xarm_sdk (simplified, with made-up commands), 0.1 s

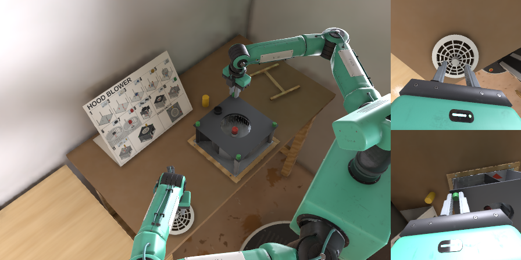R 583 -316 144, 0 0 -100, -98 20 0, 16. L 512 223 59, 0 0 -100, -86 -51 0, 44. Base. Camera 171 607 1277, 32 -48 -81, -84 -55 0
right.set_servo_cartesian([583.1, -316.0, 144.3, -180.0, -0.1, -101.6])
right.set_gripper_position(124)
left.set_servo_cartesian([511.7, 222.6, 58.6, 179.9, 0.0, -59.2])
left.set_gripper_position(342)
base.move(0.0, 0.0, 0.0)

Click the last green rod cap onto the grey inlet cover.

right.set_servo_cartesian([583.6, -315.5, 141.3, -180.0, 0.0, -101.6])
right.set_gripper_position(0)
left.set_servo_cartesian([511.7, 222.6, 58.5, 179.9, 0.0, -59.2])
base.move(0.1, 0.0, 0.0)
